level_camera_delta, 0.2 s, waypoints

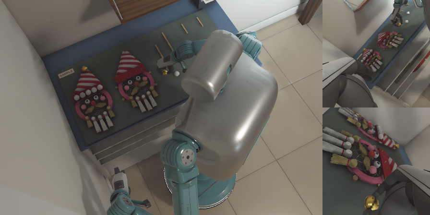R -16 1504 841, 0 100 0, -100 0 6, 14, tips 15 25 124, 15 64 125, 7 43 68. L -168 1272 214, 0 100 0, 29 0 -96, 96, tips 15 12 123, 21 -106 124, 4 -106 125. Base. Camera 1553, -2 92 39, 100 2 0

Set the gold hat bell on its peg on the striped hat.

R463487523500504500487t501508498i502493498m500500498 L500500500
